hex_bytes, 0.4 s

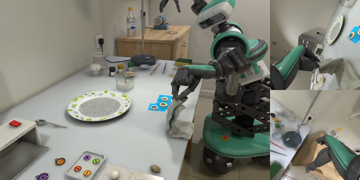R 222 91 1409, 0 100 0, -93 0 37, 96, tips 15 -12 123, 21 106 124, 4 106 125, -13 107 122, -28 104 102. L 121 291 580, -56 70 -45, 83 45 -33, 0, tips 15 -39 125, 24 -49 125, 3 -44 124, -10 -43 56, -22 -42 51. Camera 414, -1 42 91, 100 3 0

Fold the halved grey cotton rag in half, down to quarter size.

8008008008008008000008008008008008008008008008008008008008008008007C86408155CA8989A1FFF800800800800800800800800800800800800800800800
